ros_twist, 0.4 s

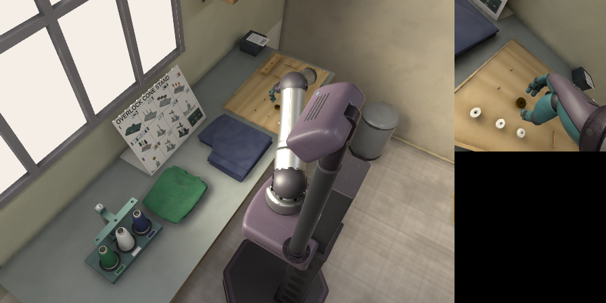R 366 -571 60, 0 -1 -100, 100 -3 0, 40, tips 15 19 125, 24 74 126, 6 74 125, -10 40 66, -21 39 60. Base. Camera -122 676 1363, 32 -51 -79, -84 -54 1

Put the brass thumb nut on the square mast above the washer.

twist: {linear: {x: 0.000, y: 0.005, z: 0.000}, angular: {x: 0.00, y: 0.00, z: 0.00}}
gripper: {position: 0.040}
thumb: {thumb_x: 0.000, thumb_y: 0.000, thumb_z: 0.000}
index: {index_x: 0.000, index_y: 0.000, index_z: 0.000}
middle: {middle_x: 0.000, middle_y: 0.000, middle_z: 0.000}
ring: {ring_x: 0.000, ring_y: 0.000, ring_z: 0.000}
little: {little_x: 0.000, little_y: 0.000, little_z: 0.000}
cmd_vel: {linear: {x: 0.000, y: 0.000}, angular: {z: 0.000}}
